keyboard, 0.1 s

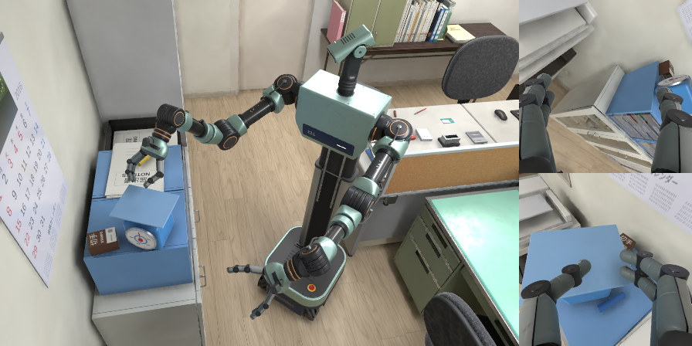R -336 934 865, -38 57 -73, -91 -10 39, 35, tips 0 -27 144, 12 26 145, -12 25 145. L 13 1064 555, -84 53 -15, -50 -63 59, 126, tips 0 75 145, 12 -74 147, -12 -74 147. Camera 1390, 4 71 70, 100 -6 0

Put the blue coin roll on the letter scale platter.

R> d1 s1 z19
